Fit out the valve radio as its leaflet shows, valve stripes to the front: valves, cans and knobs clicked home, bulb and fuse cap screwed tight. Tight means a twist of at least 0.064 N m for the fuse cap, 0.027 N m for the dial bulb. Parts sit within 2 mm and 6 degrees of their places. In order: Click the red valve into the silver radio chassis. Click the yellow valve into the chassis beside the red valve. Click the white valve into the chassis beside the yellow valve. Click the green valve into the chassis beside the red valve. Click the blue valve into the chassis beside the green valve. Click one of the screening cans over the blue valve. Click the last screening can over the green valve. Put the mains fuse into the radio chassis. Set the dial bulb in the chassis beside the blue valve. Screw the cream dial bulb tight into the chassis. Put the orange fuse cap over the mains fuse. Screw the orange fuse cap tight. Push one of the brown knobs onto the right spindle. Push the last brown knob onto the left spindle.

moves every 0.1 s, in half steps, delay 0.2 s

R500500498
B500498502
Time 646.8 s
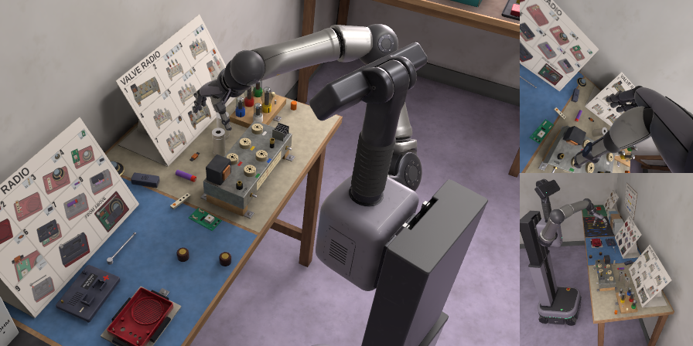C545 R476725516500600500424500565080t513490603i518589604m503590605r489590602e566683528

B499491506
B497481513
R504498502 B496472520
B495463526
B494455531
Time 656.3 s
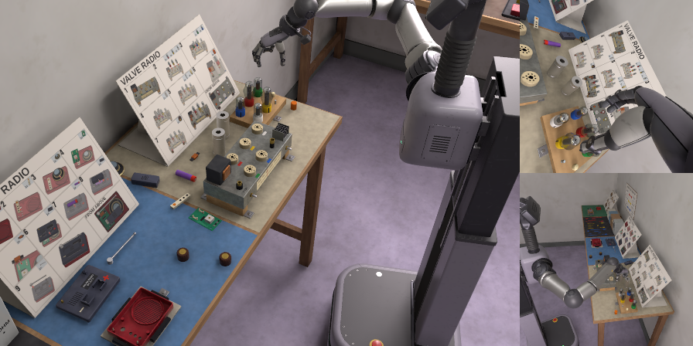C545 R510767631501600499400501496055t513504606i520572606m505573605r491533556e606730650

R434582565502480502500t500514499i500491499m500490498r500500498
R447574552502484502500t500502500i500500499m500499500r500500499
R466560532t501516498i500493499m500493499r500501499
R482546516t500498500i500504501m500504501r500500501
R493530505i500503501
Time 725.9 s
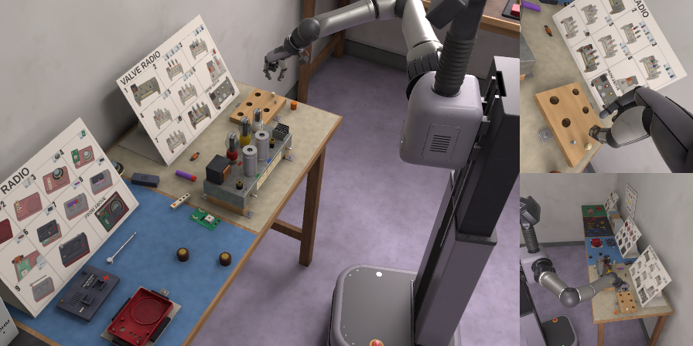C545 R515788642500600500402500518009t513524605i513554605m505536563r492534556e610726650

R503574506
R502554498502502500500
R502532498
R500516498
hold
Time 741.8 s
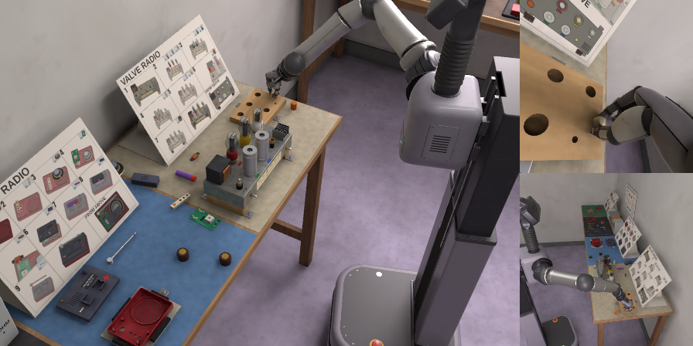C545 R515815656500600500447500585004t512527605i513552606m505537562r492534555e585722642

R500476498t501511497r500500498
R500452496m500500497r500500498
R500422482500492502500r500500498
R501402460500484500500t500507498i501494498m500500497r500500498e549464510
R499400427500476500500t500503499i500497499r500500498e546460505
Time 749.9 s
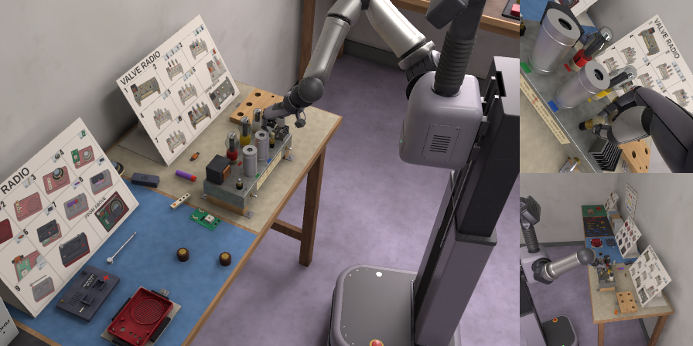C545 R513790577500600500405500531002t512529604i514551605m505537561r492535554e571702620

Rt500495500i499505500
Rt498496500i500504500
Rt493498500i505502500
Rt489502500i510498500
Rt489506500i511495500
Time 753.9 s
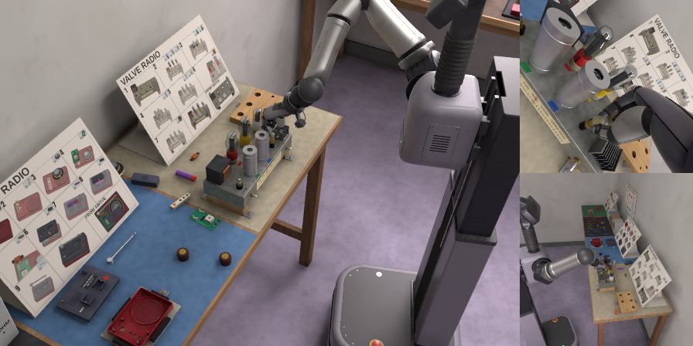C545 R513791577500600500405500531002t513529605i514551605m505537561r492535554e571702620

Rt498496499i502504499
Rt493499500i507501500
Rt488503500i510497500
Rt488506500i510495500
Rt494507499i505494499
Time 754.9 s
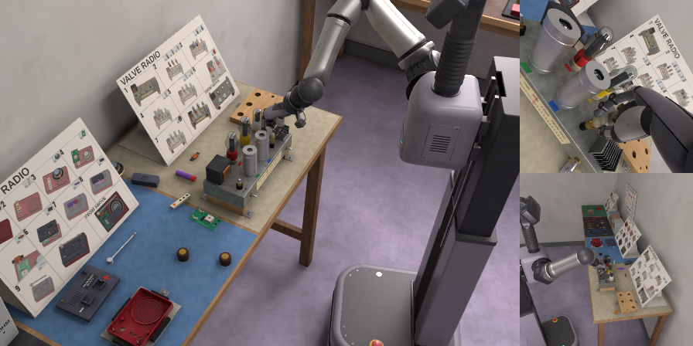C545 R513790577500600500405500531000t504533604i522547604m505537561r492535554e571702620

Rt510507498i497492496
Rt509508497i496491496
Rt509509496i496491496
Rt508510496i496490496
Rt508511496
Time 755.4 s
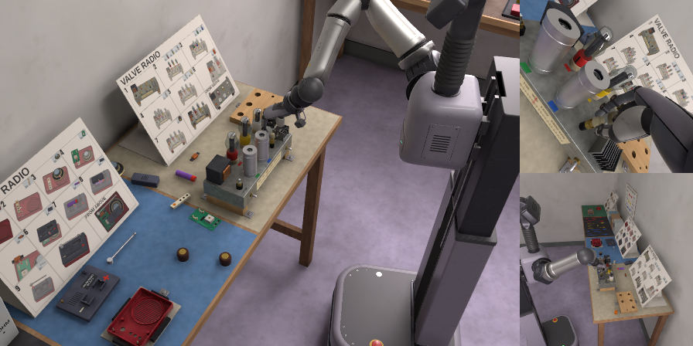C545 R513790577500600500405500531000t508531605i520549605m505537561r492535554e571702620

hold
Rt506513495i500489496
Rt502497500i498503500
Rt501495500i498506500
Rt499495500i499505500
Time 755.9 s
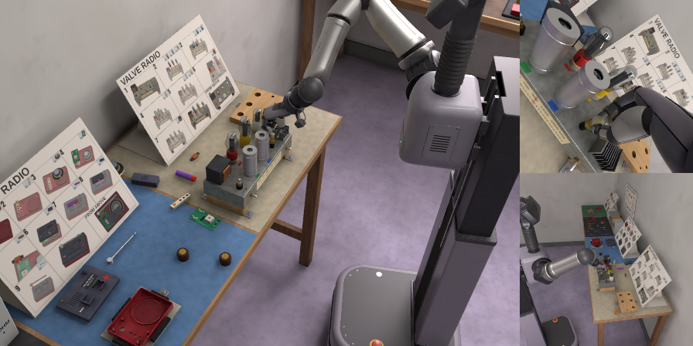C545 R513790577500600500405500531003t513529604i514551605m505537561r492535554e571702620

Rt494497500i504503500
Rt490501500i509499500
Rt488505500i511495500
Rt492507500i508494500
Rt499509499i501492499
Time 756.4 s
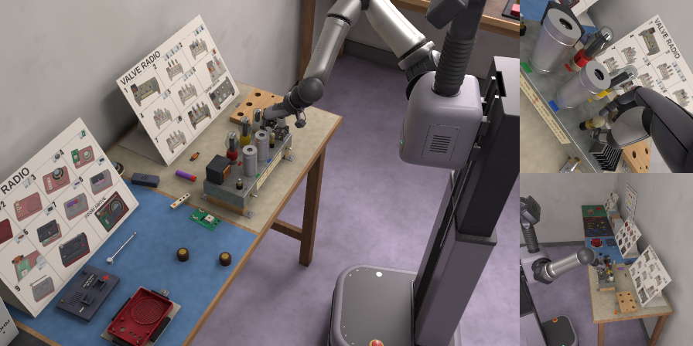C545 R513791577500600500405500531010t508524605i517556605m505537561r492535554e571702620

Rt507511498i496489497
Rt510512498i494488496
Rt510506499i496492497
Ri496493497
Rt509506498
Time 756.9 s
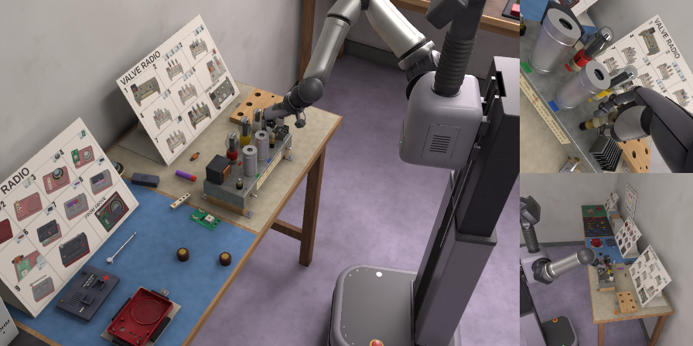C545 R513791577500600500405500531000t504534604i522547605m505537561r492535554e571702620

Rt509507497i496492496
Rt509509497i496491496
Rt509510496i496490496
Rt509511496i497490496
Ri498489496
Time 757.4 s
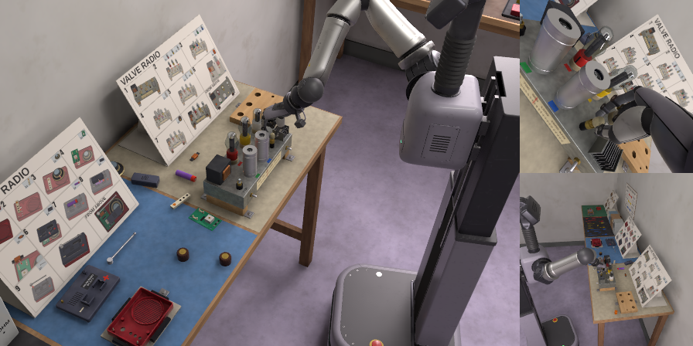C545 R513791577500600500405500531000t508530604i518550605m505537561r492535554e571702620

hold
Rt502498500i498502500
Rt501495500i499505500
Ri499505500
Rt497497500i503504500
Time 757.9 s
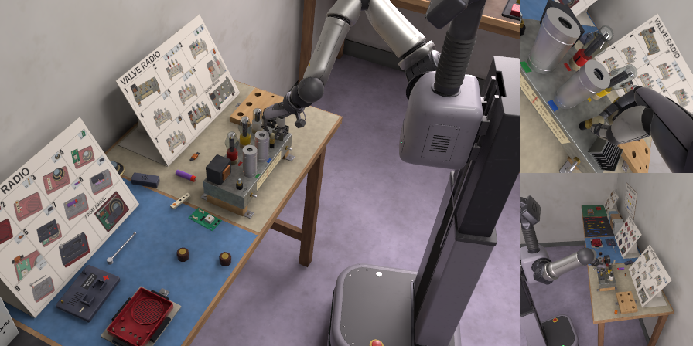C545 R513791577500600500405500531003t513528605i513551605m505537561r492535554e571702620

R500500498t492500500i508500500
Rt488503500i511497500
Rt489505500i509494500
Rt496507499i504493499
Rt504510499i497490498
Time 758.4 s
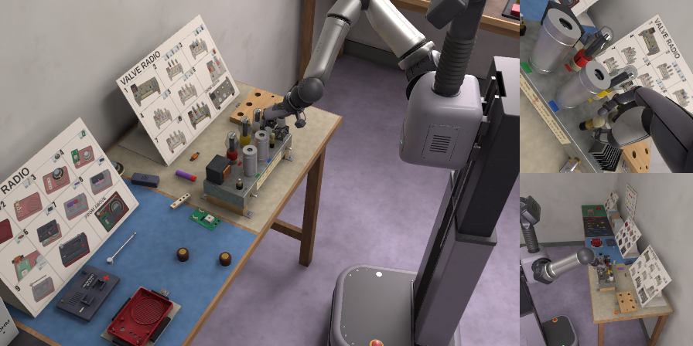C545 R513791577500600500405500531007t504526605i522554605m505537561r492535554e570702620

Rt510513498i494488497
Rt511508499i495491497
Ri496493497
Rt510507498
Rt509508497i496492496
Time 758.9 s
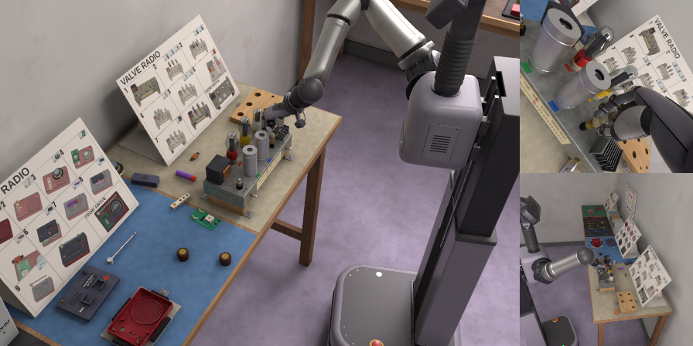C545 R513791577500600500405500531000t505533605i521547605m505537561r492535554e570702620

Rt509509496
Rt509510496i496491496
Rt509511496i497490496
hold
Rt507512495
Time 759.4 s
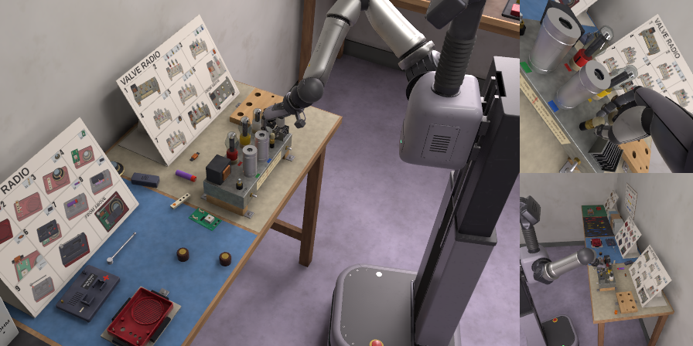C545 R513791577500600500405500531001t509530604i516550605m505537561r492535554e571702620

Rt503499499i499501500
Rt502497500i499504500
Rt501495500i499505500
Rt499496500i501504500
Rt493498500i505502500
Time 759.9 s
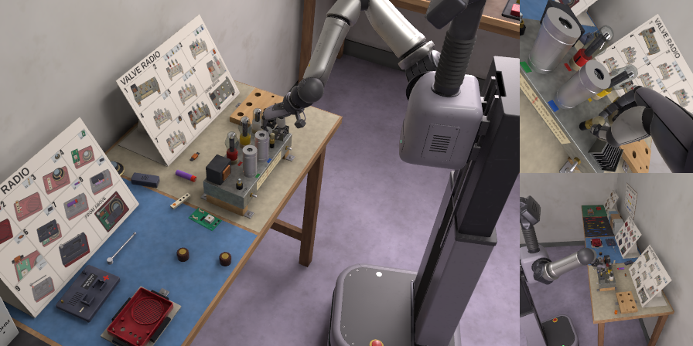C545 R513791577500600500405500531005t513527604i513553605m505537561r492535554e570702620

Rt489502500i510498500
Rt488506500i510495500
Rt493507500i506494500
Rt501509499i500492499
Rt508512498i495489497
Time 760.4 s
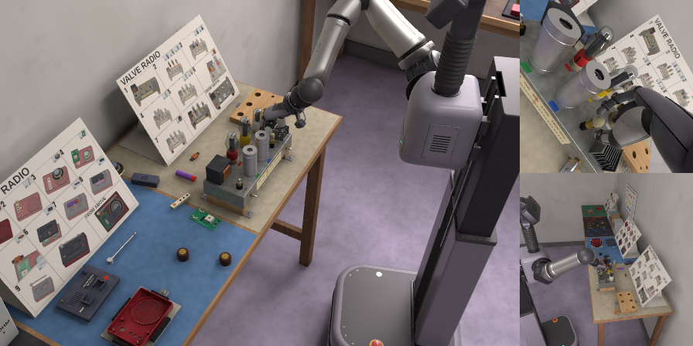C545 R513791577500600500405500531007t504526604i522554605m505537561r492535554e570702620

Rt510512498i494488496
Rt510506499i496492497
hold
R502500498t510507498i497492497
Rt510508497i496492496
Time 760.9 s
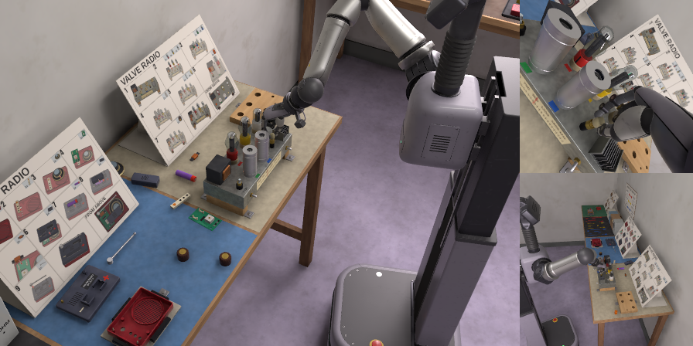C545 R513791577500600500405500531000t504533604i521548605m505537561r492535554e570702620

Rt509509496i495491496
Rt509510496
Ri497489496
hold
Rt506513495
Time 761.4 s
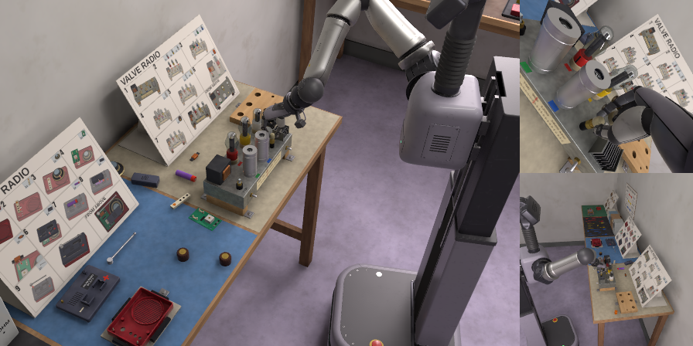C545 R513791577500600500405500531002t510530604i516550605m505537561r492535554e571702620

Rt502498500i499502500
Rt501495500i499505500
Rt500495500i500505500
Rt496497500i504503500
Rt490500500i508500500
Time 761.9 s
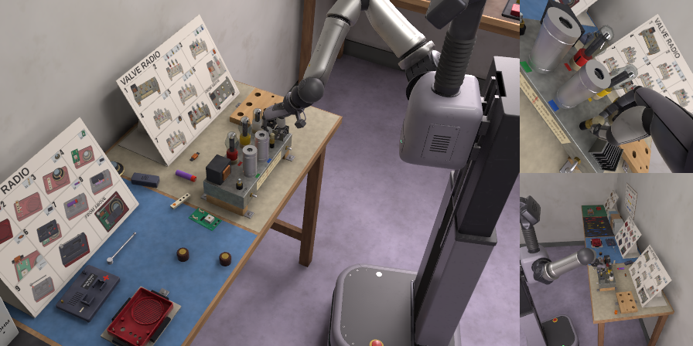C545 R513791577500600500405500531007t514526605i513554605m505537561r492535554e570702620

Rt488504500i511496500
Rt491506500i508494500
Rt498508499i503493499
Rt505511498i496490497
Rt509512498i494488496
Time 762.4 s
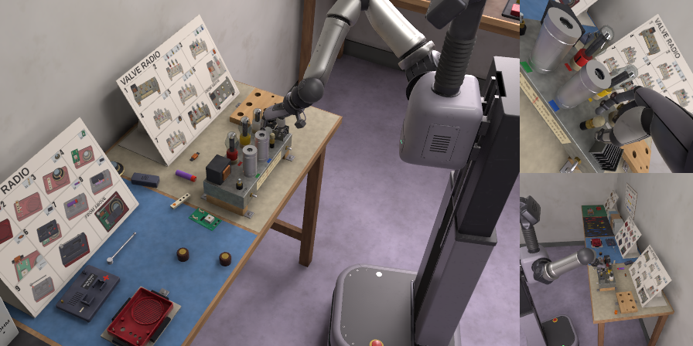C545 R513791577500600500405500531004t501528605i524551605m505537561r492535554e570702620

Rt510507499i495492497
hold
Rt509506498
Rt509508497i496492496
Rt509509496i496491496
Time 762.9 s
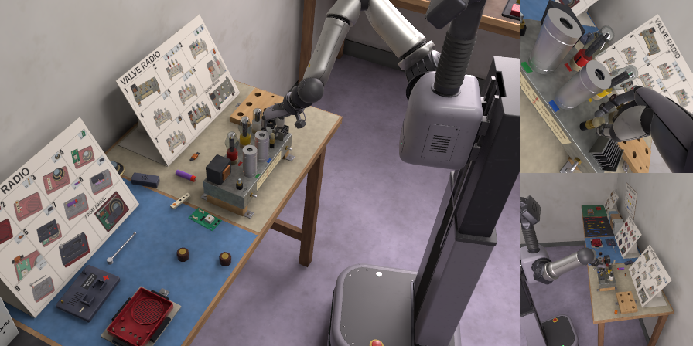C545 R513791577500600500405500531000t506532604i521548605m505537561r492535554e570702620

Ri496490496
Rt508511496
Rt508512496i498489496
hold
Rt502499500i498501500
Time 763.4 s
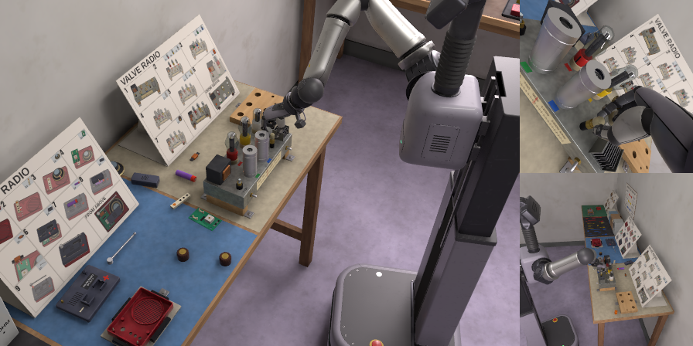C545 R513791577500600500405500531002t510529604i516551605m505537561r492535554e570702620

Rt501496499i499504500
Rt500495499i499505500
Rt498496500i502504500
Rt493499500i507501500
Rt489503500i511497500
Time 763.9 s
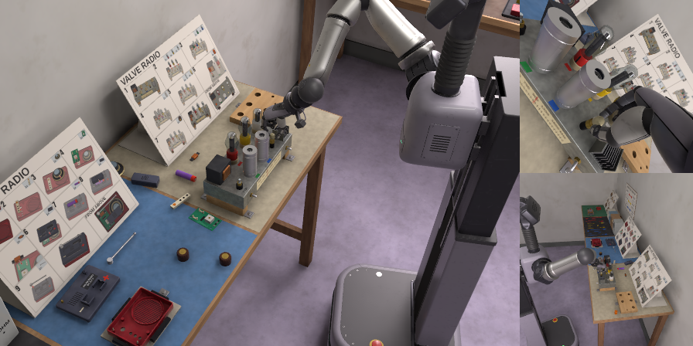C545 R513791577500600500405500531008t513525604i513555605m505537561r492535554e570702620

Rt489506500i510495500
Rt494507500i505494500
Rt502509499i498491498
Rt508512498i494488496
Rt510511498i494488496
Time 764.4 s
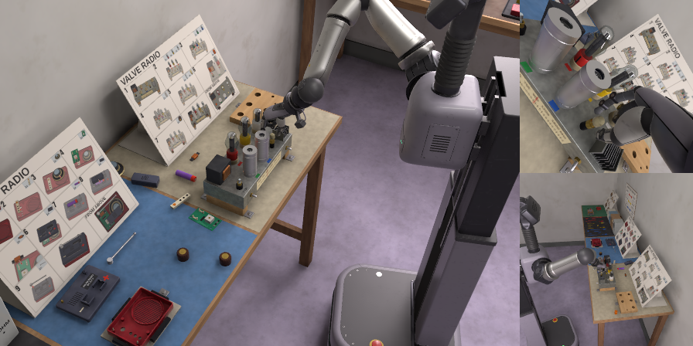C545 R513791577500600500405500531001t501530604i525550605m505537561r492535554e570702620

Rt509506499i496492497
Rt510506498
Rt510507498i497492497
Rt510508497i496492496
Ri496491496
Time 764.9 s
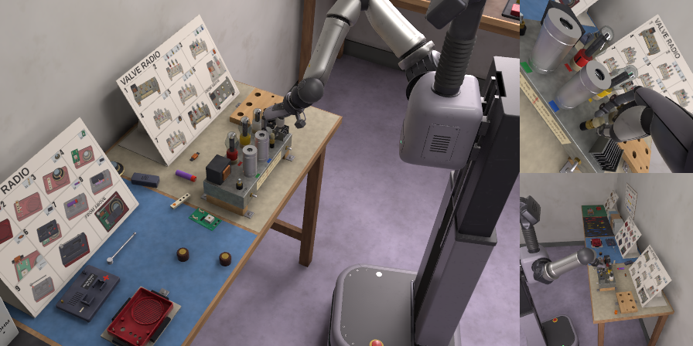C545 R513791577500600500405500531000t505532604i521548605m505537561r492535554e570702620

Rt509510496i496490496
Rt508511496
Rt508512496
hold
Rt502497500i498503500
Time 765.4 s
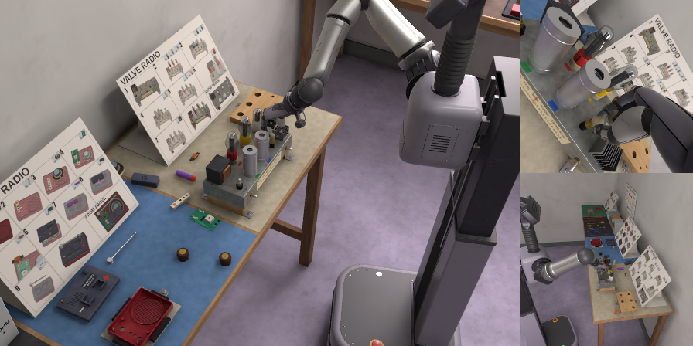C545 R513791577500600500405500531002t511529604i515551605m505537561r492535554e571702620

Rt501494500i498506500
R500500496t499495500i499505500
Rt495497500i504502500
Rt490501500i509498500
Rt488505500i511495500
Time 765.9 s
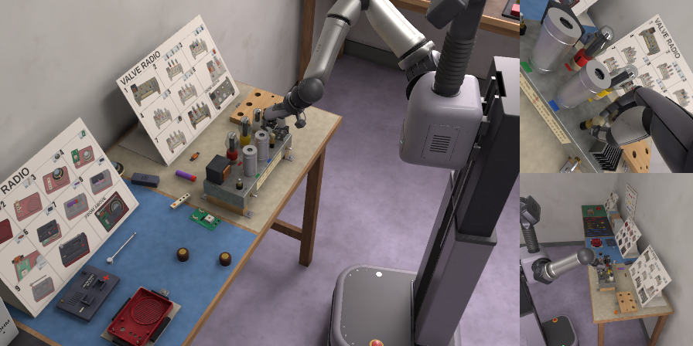C545 R513791577500600500405500531009t513524604i513556605m505537561r492535554e570702620

Rt492507499i508494499
Rt500509499i502493499
Rt507511498i496490497
Rt510512498i494488496
Rt510506499i495492497
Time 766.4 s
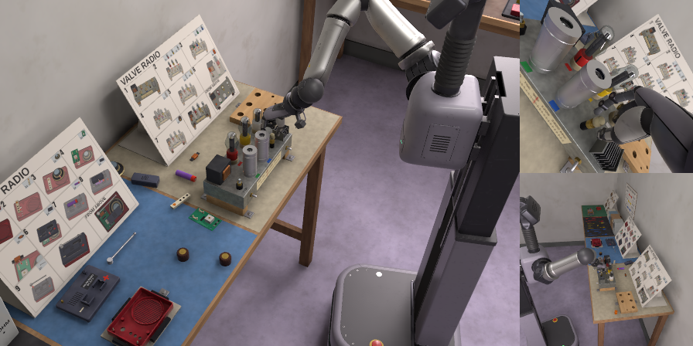C545 R513791577500600500405500531000t502532604i524549604m505537561r492535554e570702620

hold
Ri496492497
Rt509508497
Rt509509496i496491496
Rt509510496
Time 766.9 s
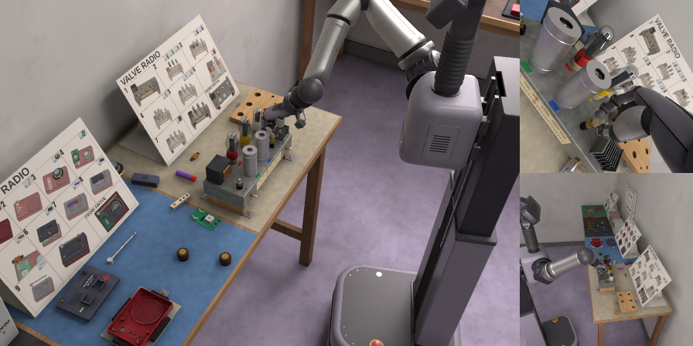C545 R513791577500600500405500531000t507531605i520549605m505537561r492535554e570702620

Rt508511496i497489496
Ri498489496
Rt506512495
Rt501498500i498502500
Rt500495500i499505500
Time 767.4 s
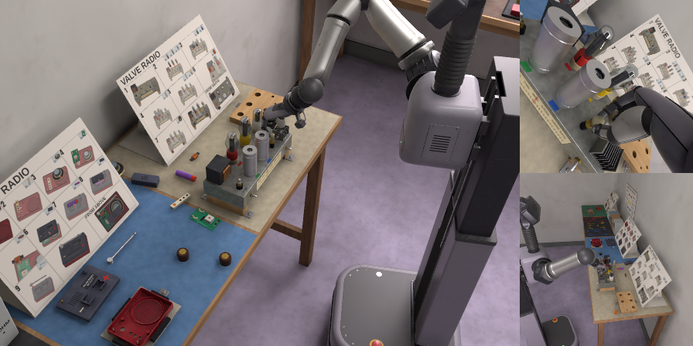C545 R513791577500600500405500531002t513529605i514551605m505537561r492535554e570702620

Rt500495500
Rt497497500i503503500
Rt492500500i508500500
Rt488504500i511497500
Rt489506500i509495500
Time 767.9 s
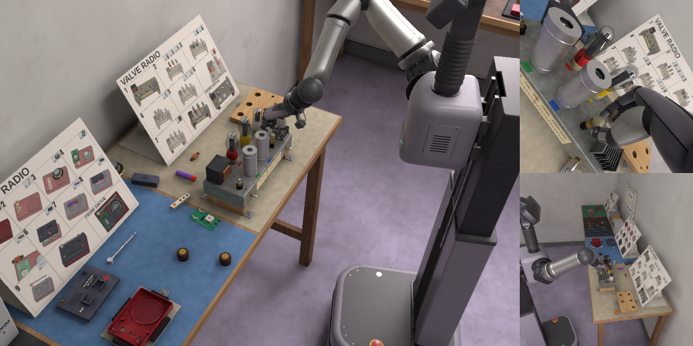C545 R513791577500600500405500531010t512524604i514556605m505537561r492535554e570702620

Rt496507499i504493499
Rt504510499i497490498
Rt510512498i494488497
Rt511508499i495491497
Ri496493497
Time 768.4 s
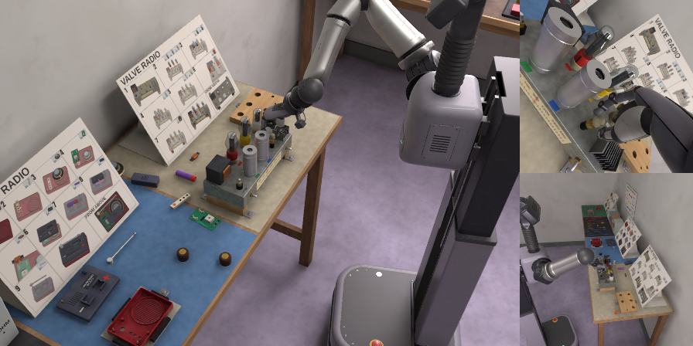C545 R513791577500600500405500531000t502532604i524548604m505537561r492535554e570702620

Rt509506498
Rt509507497i496492496
Rt509508497
Rt509509496i496490496
Rt509511496
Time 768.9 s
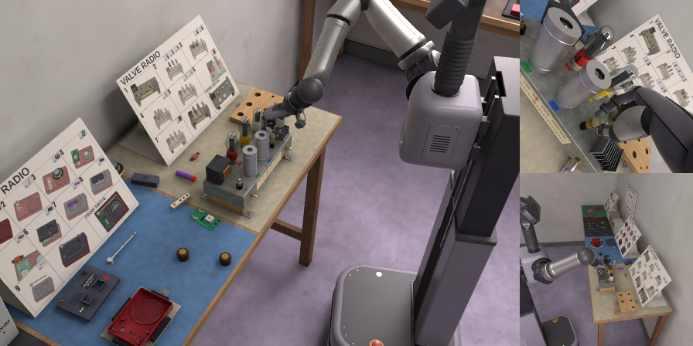C545 R513791577500600500405500531000t507531604i519549605m505537561r492535554e570702620

Ri498489496
hold
Rt502499500i498501500
Rt501497500i498504500
Rt501495500i499505500
